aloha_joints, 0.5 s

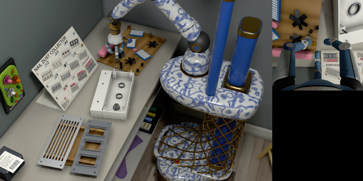R joints -3 39 -9 102 8 39 -70, 536 -33 122, 1 -1 -100, 51 86 0, 40, tips 0 -27 146, 25 14 146, -24 14 146. Torso joints 581. Base. Camera -214 1438 1462, 28 -65 -71, -92 -38 -1
[-0.053, 0.684, -0.155, 1.774, 0.144, 0.679, -1.216, 0.28, 0.000, -0.027, 0.146, 0.025, 0.014, 0.146, -0.024, 0.014, 0.146, 0.581, 0.000, 0.000, 0.000]

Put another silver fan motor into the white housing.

[0.041, 0.838, -0.169, 1.646, 0.187, 0.653, -1.183, 0.28, 0.000, -0.027, 0.146, 0.025, 0.014, 0.146, -0.024, 0.014, 0.146, 0.581, 0.000, 0.000, 0.000]
